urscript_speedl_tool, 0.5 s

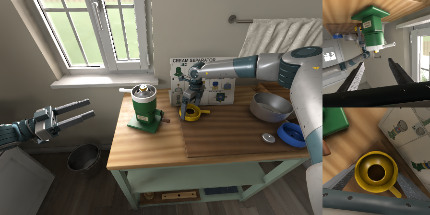R 173 543 572, 0 100 -1, 72 1 70, 123. L -294 359 399, 83 0 56, -56 0 83, 76. Base. Camera 580, 0 67 75, 100 0 0

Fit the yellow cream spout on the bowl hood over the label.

speedl(in_tool([0.006, -0.009, -0.100, 0.00, 0.00, 0.44]), a=5) # right
rq_move(30) # right
speedl(in_tool([0.000, 0.000, 0.000, 0.00, 0.00, 0.00]), a=5) # left
rq_move(103) # left
set_base([0.000, 0.000, 0.000])
